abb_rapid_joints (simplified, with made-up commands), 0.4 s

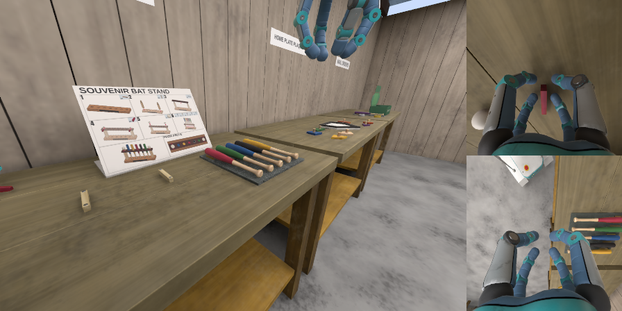R joints 114 36 -80 81 -66 93 -122, 462 -47 290, 2 -1 -100, 98 19 2, 28, tips 0 -21 123, 20 0 123, 0 20 123, -21 0 123. L joints 54 94 -86 63 -64 63 54, 358 714 18, -1 1 -100, 20 98 1, 35, tips 0 24 123, 24 0 123, 0 -24 123, -24 0 123. Torso joints 397. Base. Head 13 20. Camera 168 22 229, 91 22 -34, 23 -97 0
T_ROB_R: MoveAbsJ [114.3,35.7,-80.0,80.8,-66.2,93.3,-121.9], v10, fine, tool0;
T_ROB_R: g_MoveTo 27.7;
T_ROB_R: Set_thumb [0.0,-20.7,123.1];
T_ROB_R: Set_index [20.1,0.0,122.8];
T_ROB_R: Set_middle [0.0,20.4,123.1];
T_ROB_R: Set_ring [-20.9,0.0,123.0];
T_ROB_L: MoveAbsJ [54.4,93.6,-85.6,63.4,-64.3,63.1,54.3], v10, fine, tool0;
T_ROB_L: g_MoveTo 35.4;
T_ROB_L: Set_thumb [0.0,24.4,123.3];
T_ROB_L: Set_index [24.4,0.0,122.8];
T_ROB_L: Set_middle [0.0,-24.4,122.9];
T_ROB_L: Set_ring [-24.4,0.0,123.1];
Set_torso [397.1];
Set_base [0.0,0.0,0.0];
Set_head [13.4,20.1];

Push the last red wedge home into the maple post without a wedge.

T_ROB_R: g_MoveTo 27.4;
T_ROB_R: Set_thumb [0.0,-20.7,122.6];
T_ROB_R: Set_index [20.4,0.0,122.9];
T_ROB_R: Set_middle [0.0,20.5,123.2];
T_ROB_R: Set_ring [-21.1,0.0,123.3];
T_ROB_L: MoveAbsJ [54.4,93.7,-85.6,63.5,-64.3,63.1,54.4], v10, fine, tool0;
T_ROB_L: g_MoveTo 11.5;
T_ROB_L: Set_thumb [0.0,12.4,123.3];
T_ROB_L: Set_index [13.3,0.0,122.8];
T_ROB_L: Set_middle [0.0,-12.0,123.0];
T_ROB_L: Set_ring [-12.4,0.0,123.1];
